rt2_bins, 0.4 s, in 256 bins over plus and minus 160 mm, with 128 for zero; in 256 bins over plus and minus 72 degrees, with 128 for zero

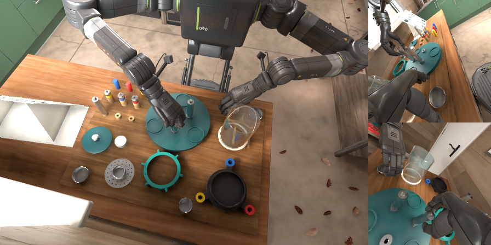R 513 -75 129, -1 0 -100, 47 88 -1, 27, tips 15 26 124, 24 68 125, 6 68 125, -10 41 64, -22 39 59. L 357 146 63, 0 0 -100, -39 92 0, 96, tips 15 12 123, 21 -106 124, 4 -106 125, -13 -107 122, -28 -104 102. Base. Camera 828 25 755, -44 -8 -89, -21 98 1

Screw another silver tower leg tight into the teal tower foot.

0 128 128 128 128 128 200 183 128 128 128 128 128 128 128 128 128 128 128 129 128 128 128 128 128 128 128 128 128 0 128 128 128 128 128 128 128 128 128 128 128 128 128 128 128 128 128 128
